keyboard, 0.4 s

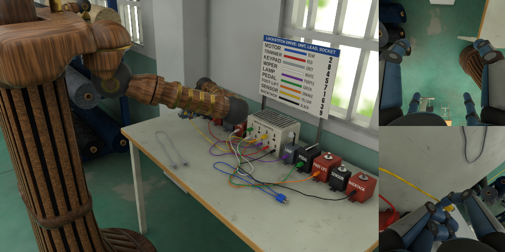R -25 760 1613, -32 82 48, -45 -58 68, 0, tips 0 33 125, 9 0 164, -1 -29 69, -9 0 164. L -582 478 1860, 0 100 0, 99 0 -14, 195, tips 0 110 179, 110 0 179, 0 -110 179, -110 0 179. Base. Camera 1640, -1 45 89, 100 2 0

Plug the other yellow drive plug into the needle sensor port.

R> d35 r24 s49 e14
